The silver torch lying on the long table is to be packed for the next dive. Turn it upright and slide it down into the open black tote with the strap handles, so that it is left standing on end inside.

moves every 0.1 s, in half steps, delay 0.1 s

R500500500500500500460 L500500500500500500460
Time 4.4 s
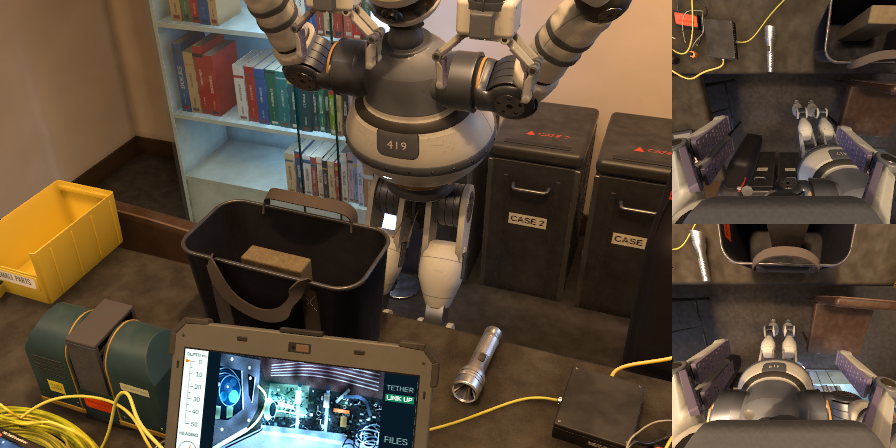C533 R494619554500600500408500540120e454587601 L550619515500600500408500540120e601593546

R501500496499504498460 L500510494500500500460
R501500491496508495460 L499526482500500500460
R503498482495514491500 L500550465
R504498474493522485500 L499572450501502502460
R507498469490526482460 L500588444501502502474
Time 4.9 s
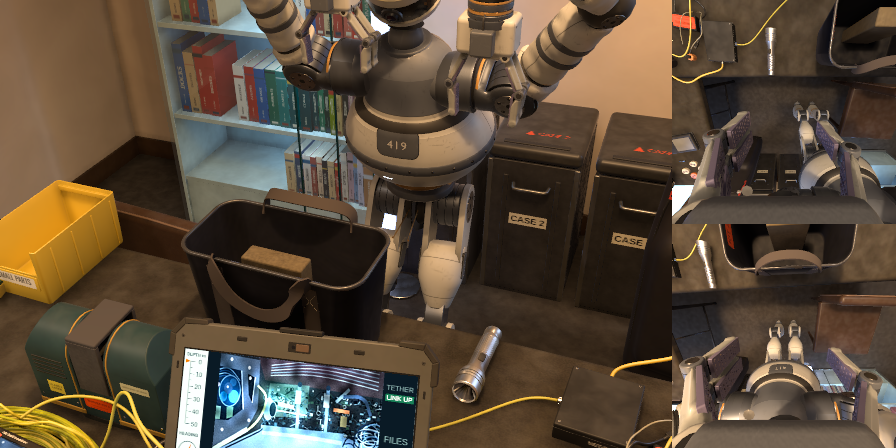C533 R495618552504600498412505547093e454587601 L550626510500600500408500540075e601595544

R507498467488528483474 L499596442501502504500
R507500467490528482500 L499598442e512544463
R506500465490528482500e482510497 L500600444499502502500e510544464
R506500465490528482500e475516493 L500600446e505544467
R507500467488528481500e476512497 L499600450499502502500
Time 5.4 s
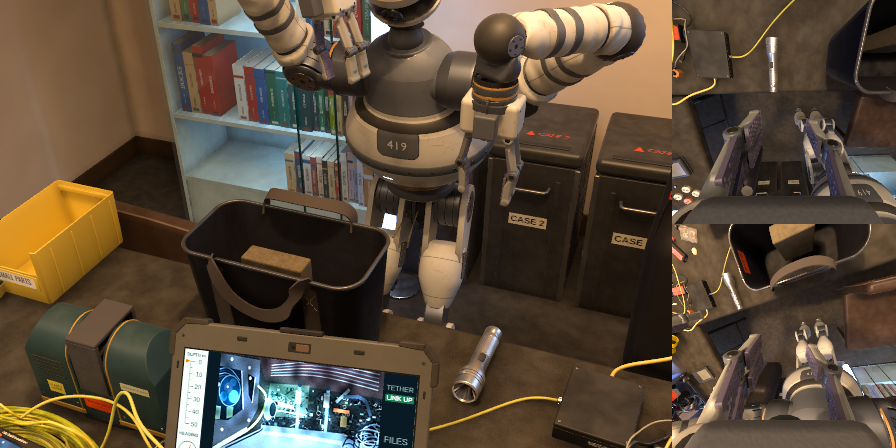C533 R497618544517598488426521564056e451589601 L550648496498600501409498542056e604605535

R507502467488528481500e477512499 L498604453
R505500467490528480500e476514497 L501606454499500504500
R505502467490528482500e478514496 L499606456499502504500
R506502465490528482500 L500608458
R507502467488528483500 L499606463
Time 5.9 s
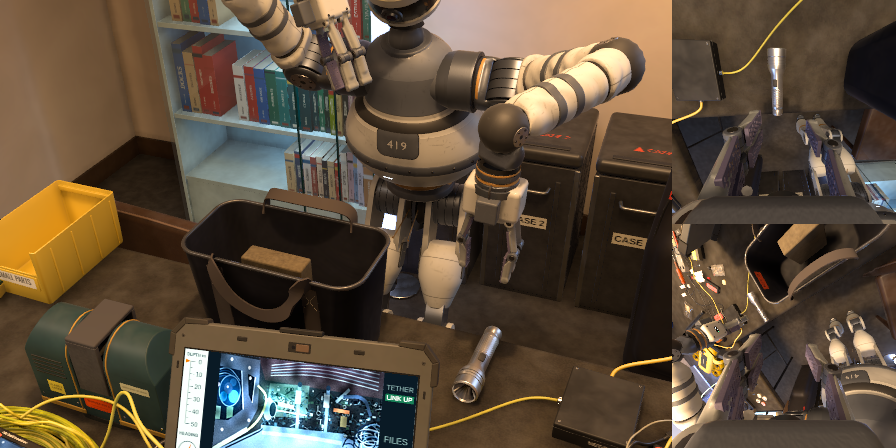C533 R498619534528592472452539579056e445592600 L550678483496600502410496544056e603616527

R505504467490528482500 L500606466497500503500
R504502472491524484500 L500590473497502503500
R502500479492518488500 L500566479
R501500489496510493500 L500538487499500502500
hold
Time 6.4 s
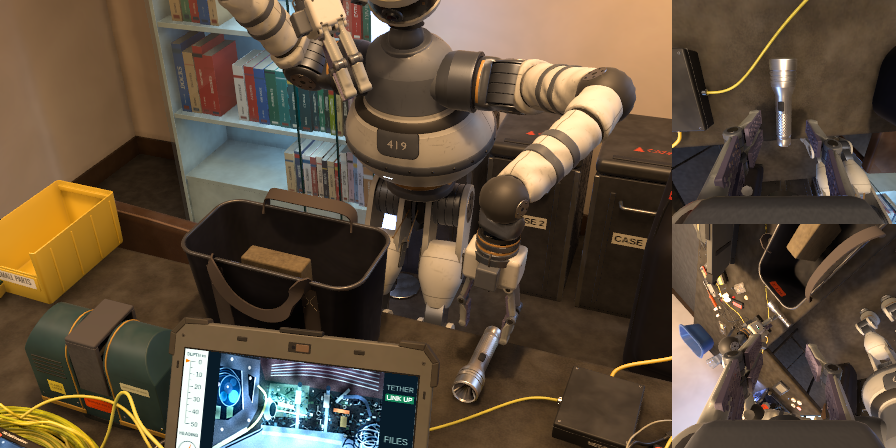C533 R499619527533585459475550583056e443593602 L550701476495600502411495545056e599625521

hold
hold
L498520501e500516494
L498542501
L498558501500498500500
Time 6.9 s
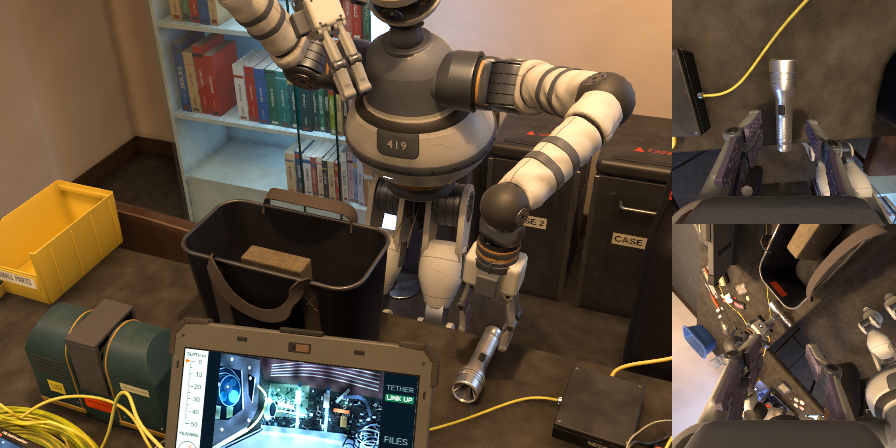C533 R499619527533585459476550583056e442593602 L550703476495600502411494544056e599627521

L498560499
L498554501
L498540501498500501460
L498528501498500501460
L499520502500500500460
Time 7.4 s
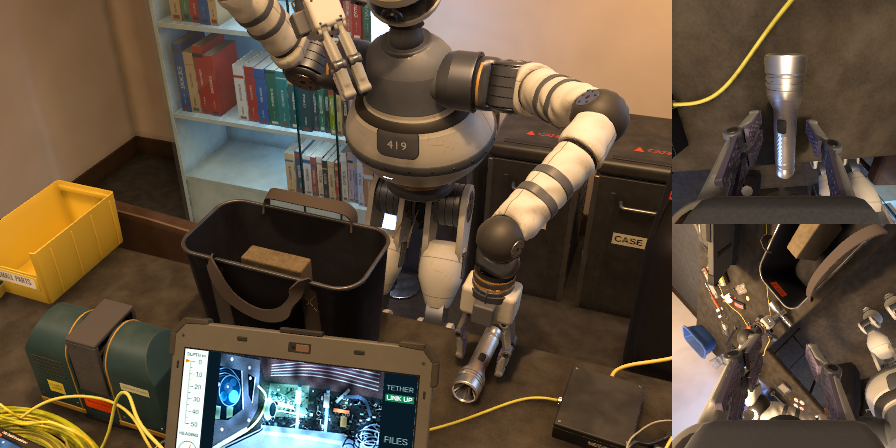C533 R499619527533585459476550583056e442593602 L549717476495600501410495544056e597633519

L500510500
hold
L500500500500500500460
L500500500500500500468
hold
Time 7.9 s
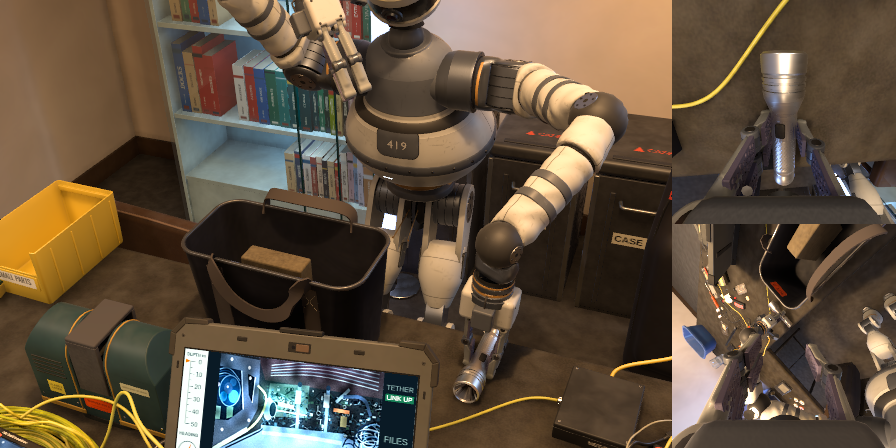C533 R499619527533585459476550583056e442593602 L549719476495600502410494544029e596634518

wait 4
L500488500
L499472502502498501500
L496446507509494503500
L495424512518488505500e506484506
L491408519525484507500
L487402525530482510500
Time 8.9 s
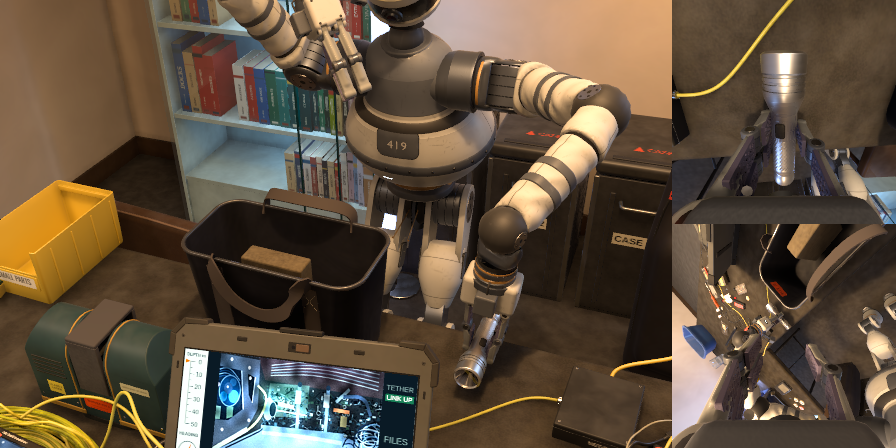C533 R499619527533585459476550583056e442593602 L549712477493600506409491541029e598631519

L483402532533480511500
L478402538535480510500
L476404545534480508500
L472406546534480508500e493484504
L467408550533480511500e502488506
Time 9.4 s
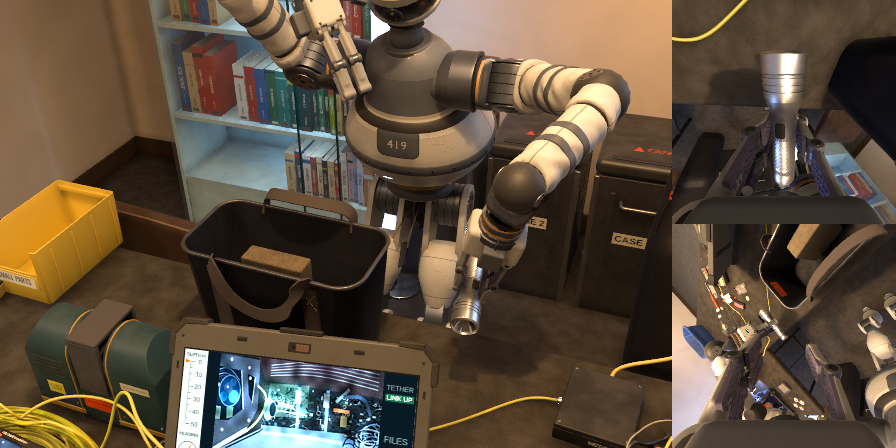C533 R499619527533585459476550583056e442593602 L544685486481593532405474517029e597625521

L465416550533480511500
L459418550535480510500
L456424549535480510500
L450428549535480510500
L447434545533480511500
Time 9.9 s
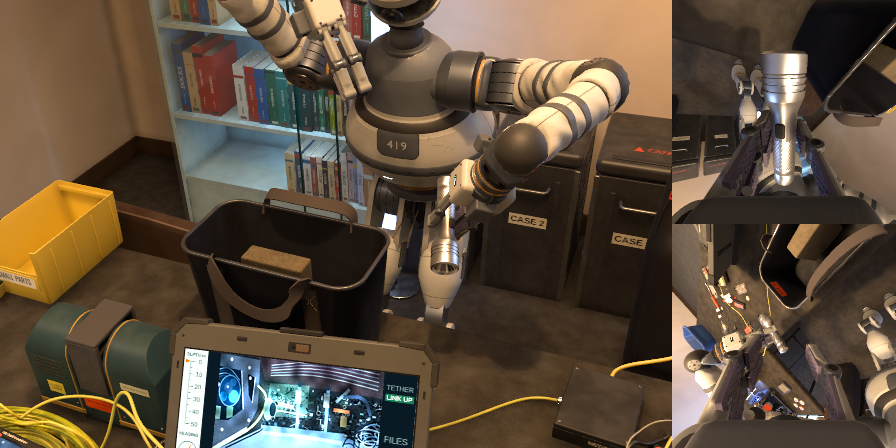C533 R499619527533585459476550583056e442593602 L535663499465578552407465491029e596621522

L443440540533478511500
L440448537533478513500
L434458531533480513500
L430464524533478511500
L426474516533478511500e484518488
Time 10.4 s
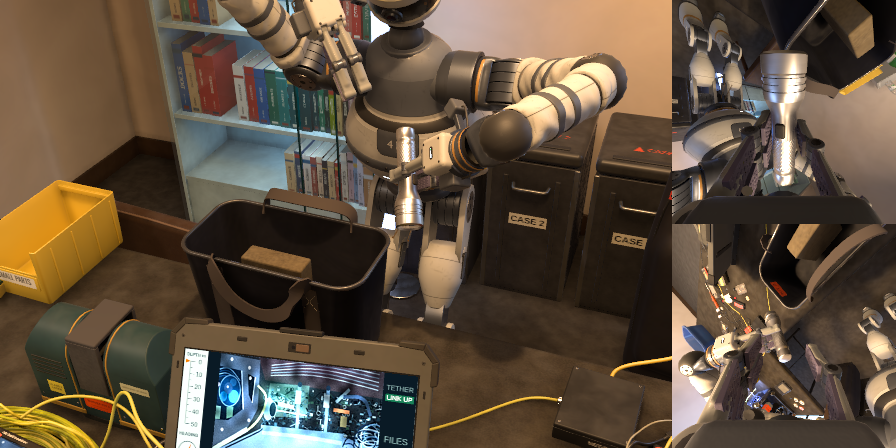C533 R499619527533585459476550583056e442593602 L522650508450560562414463467029e595620522

L428482510531480512500
L440490504526484509500
L456496499519488507500
L477498499509492503500
hold
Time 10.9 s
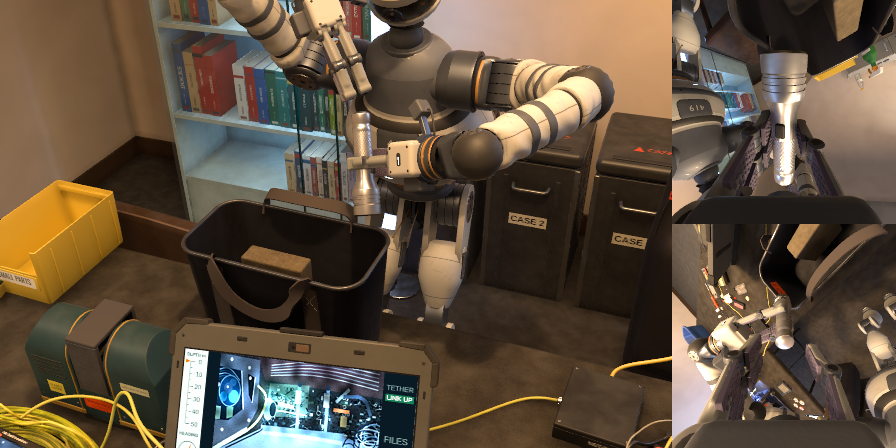C533 R499619527533585459476550583056e442593602 L505645511436539566423468445029e590624520

R502500499 L500498500
hold
hold
R503518491
R507538481
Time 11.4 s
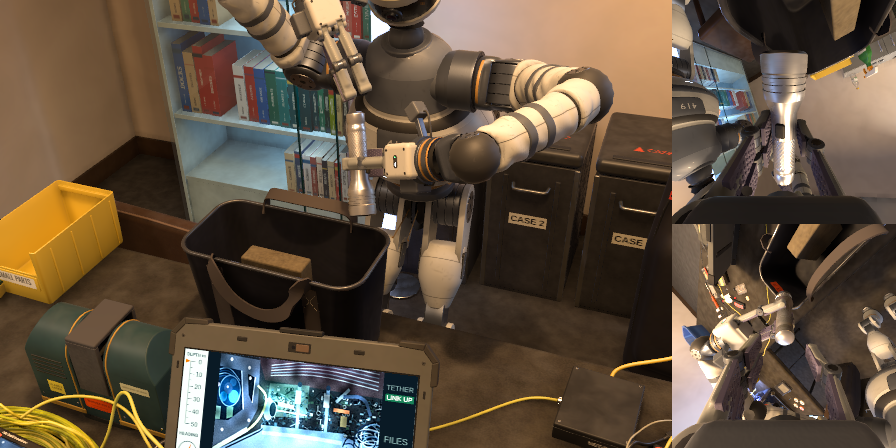C533 R499619527533585459476550583056e443593602 L503645511434537565425468442029e590624520

R509548474e494516481
R507544475498500499460e494516481
R505534482498500499460e496512487
R503522489500500500460e499508490
R501510496 L500498500
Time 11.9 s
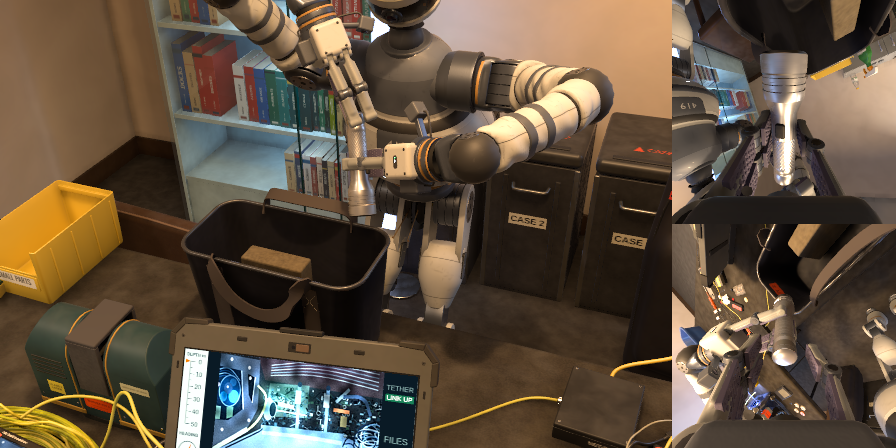C533 R501629522534585458476550583056e442596598 L503645511434537565425468442029e590625520

hold
R500500500500500500460
R500500500500500500490
R500500500500500500490
R500500500500500500490
hold
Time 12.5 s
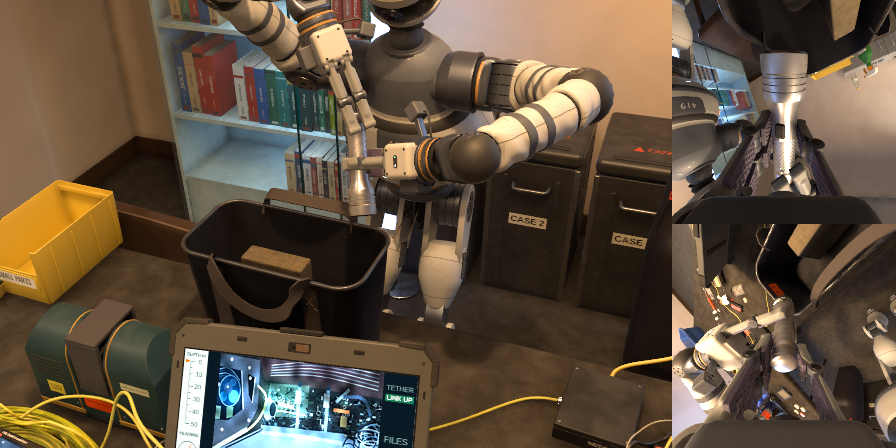C533 R501631520533585459476550583029e442596597 L503645511434537565425468442029e590624520

hold
hold
hold
hold
L500500500500500500536
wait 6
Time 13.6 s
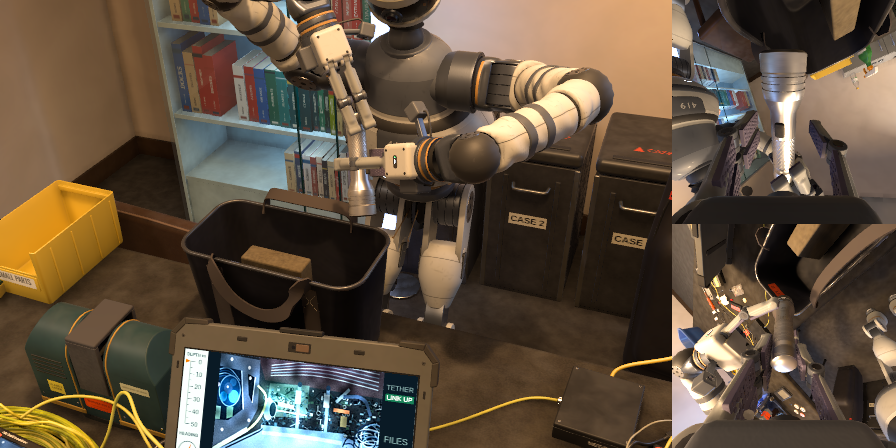C533 R501631520533585459476550583029e442596597 L503645511434537565425468442064e590625520

hold
R500500500 L506496494
R498504499 L521490481
R493512490502502499500 L538482466
R489520478508506500500 L549478456
R483532464514512498500 L558478451
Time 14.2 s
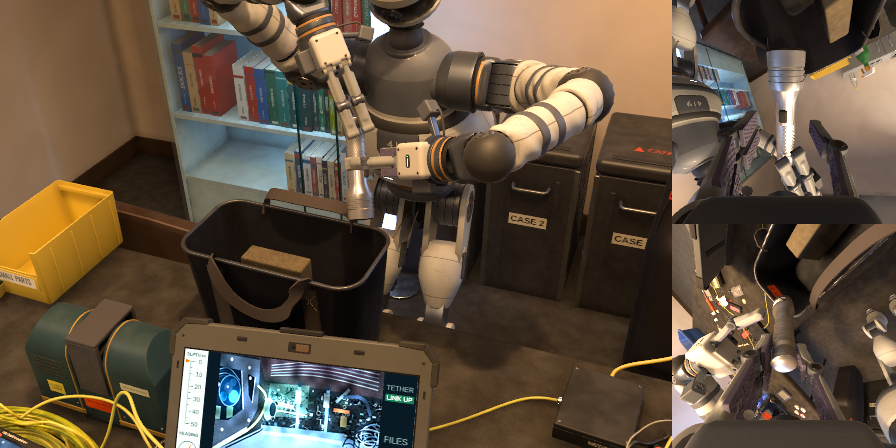C533 R501632520533585459476549584029e442597596 L507643507434537565425468442065e590625520

R477546451520516498500 L565482453
R474560443526520496500 L561488460
R478572442528522496500 L553490467
R486580446528522496500e536548434 L535494479
R492586452529522498500e540558431 L518496490
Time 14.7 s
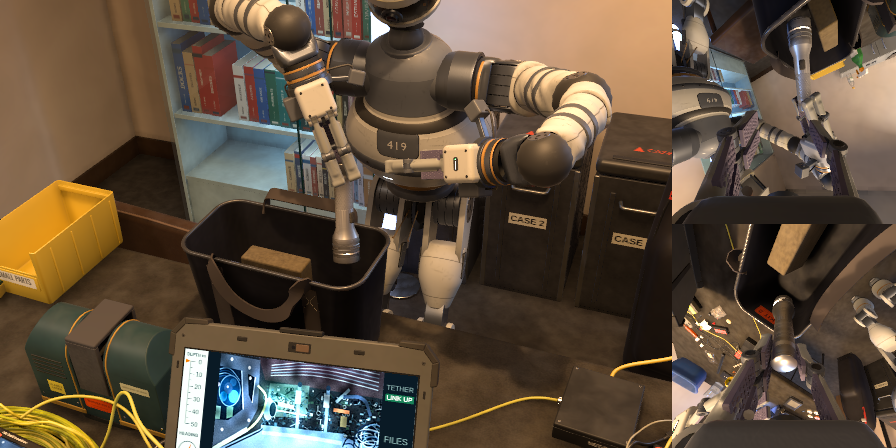C533 R495645507531591474490531595029e449604583 L522639496434537565425468442065e589626519

R497590455529524498500
R497592457529524498500
R497590463524520497500
R498594473518514499500
R499584484508508500500
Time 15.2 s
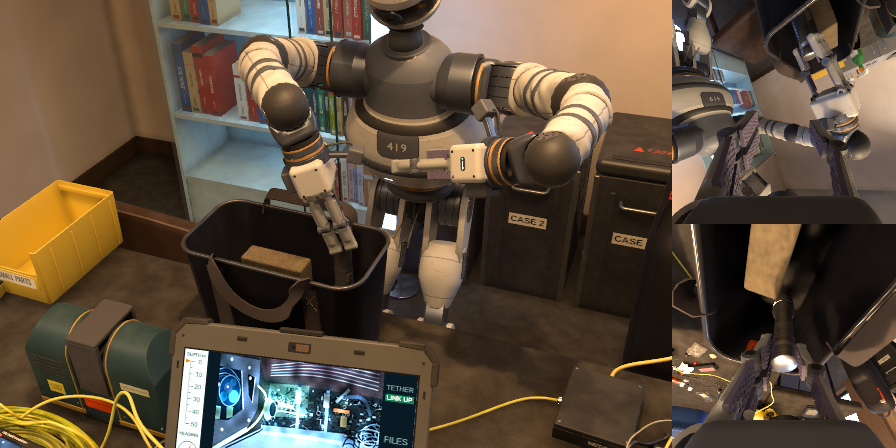C533 R494671496531595494510503599029e462621566 L524638495434537565425468442065e589626519

R500568494502504501500
R498548499
R498534501
R500524500 L500502500
R500514500
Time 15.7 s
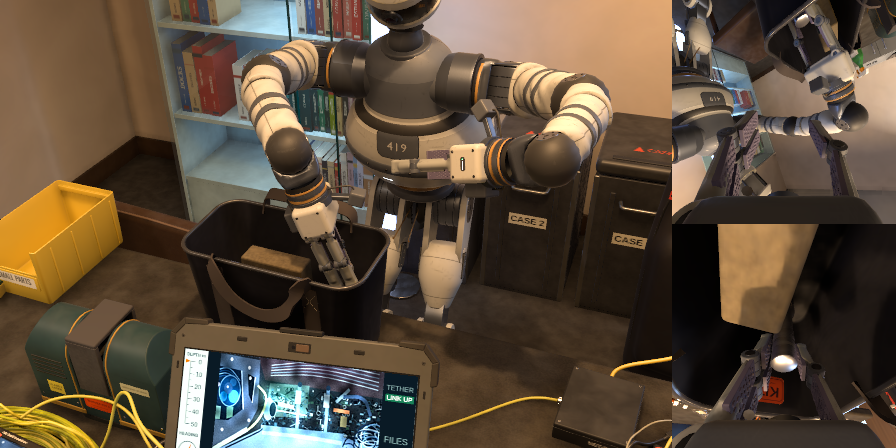C533 R494686494531595496513500599029e462630563 L524638495434537565425468442065e589626519

R500506500
hold
hold
hold
hold
R501506502500500500516
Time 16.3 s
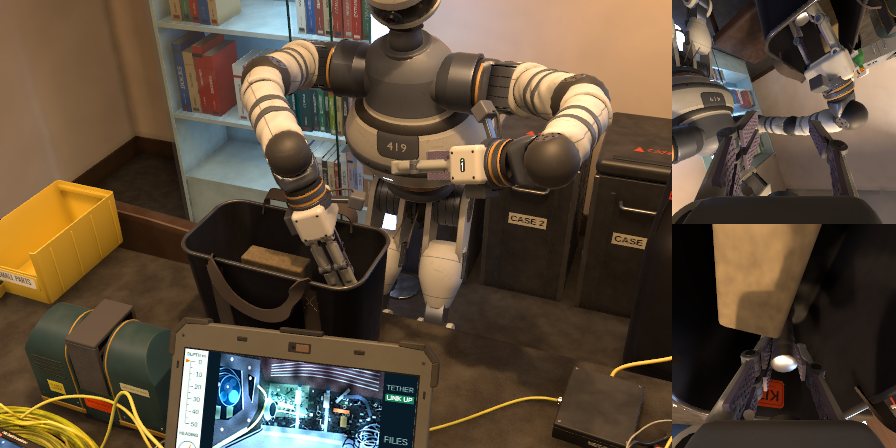C533 R494686494531595495513501599029e462630563 L524638495434537565425468442065e589627519

hold
hold
hold
hold
hold
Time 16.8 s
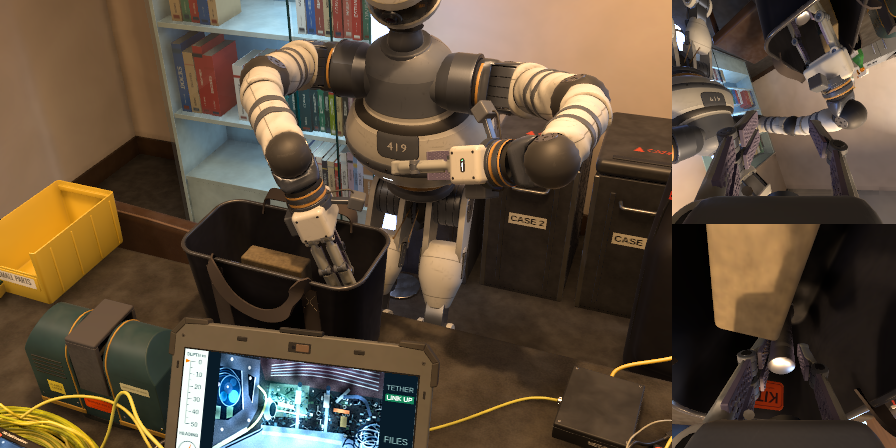C533 R494687494531595496513500599043e462630563 L524638495434537565425469442065e589627518

R500498500
hold
R500494500
R500482500
R500462500
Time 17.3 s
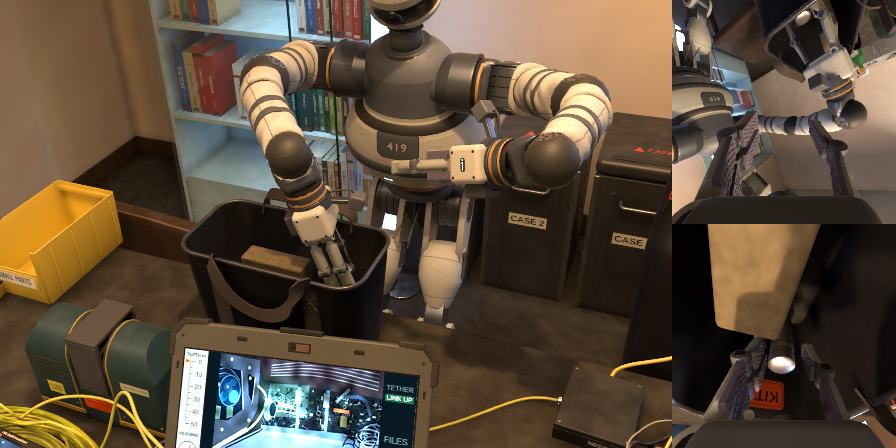C533 R494686494531595495513500599045e462630563 L524638495434537565425468442065e589627519

R500438500
R501416504
R501402510
R498400521
R498402534e499456517
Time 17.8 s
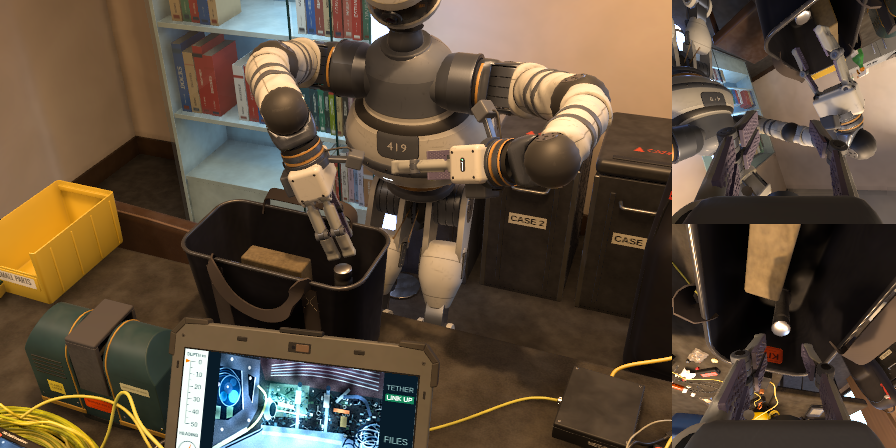C533 R494667496531595495513501599045e466624564 L524638495434537565425468442065e589627519

R496416541
R496438541
R497468530
R498484513
hold
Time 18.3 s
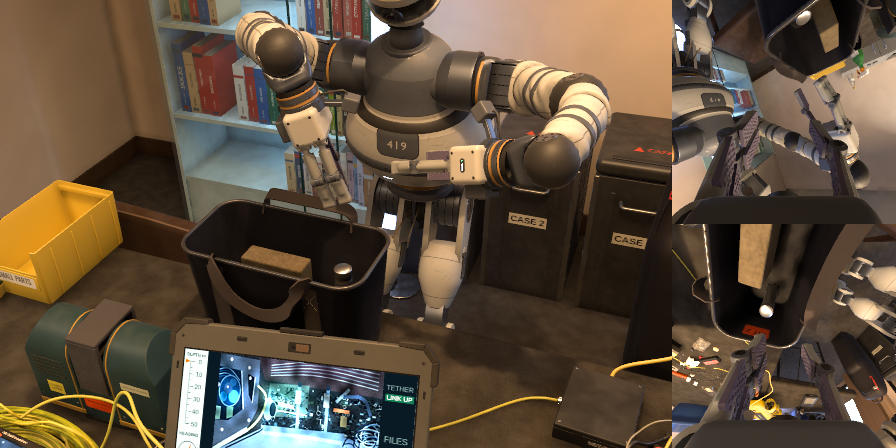C533 R493650504531595495513501599045e462612571 L524638495434537566425468442065e588626519

hold
hold
hold
hold
hold
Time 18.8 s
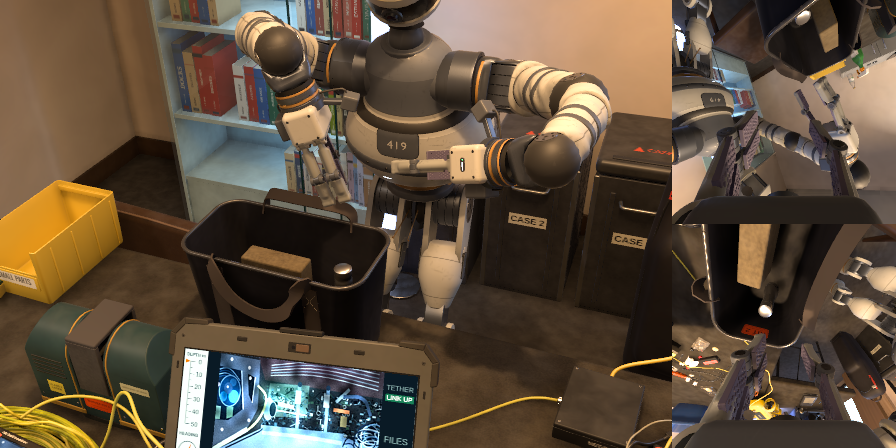C533 R493650504531595495513501599045e462612571 L524638495434537565425468442065e588626519

hold
hold
hold
hold
hold
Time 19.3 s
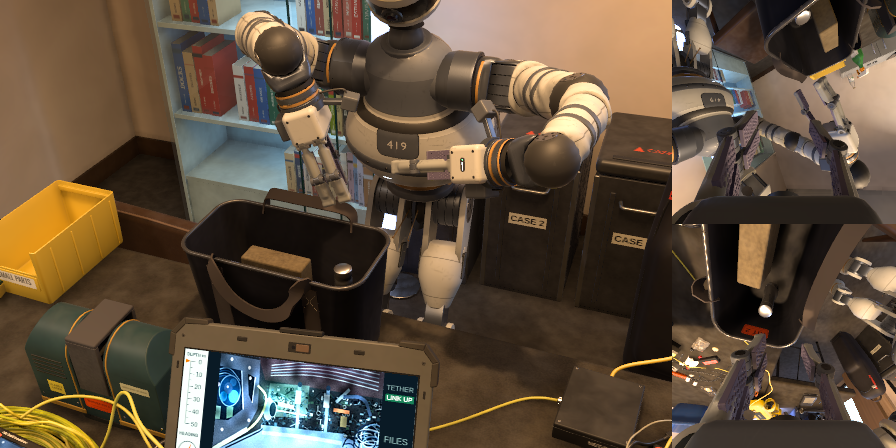C533 R493650504531595495513500599045e462612571 L524638495434537565425468442065e588626519

done
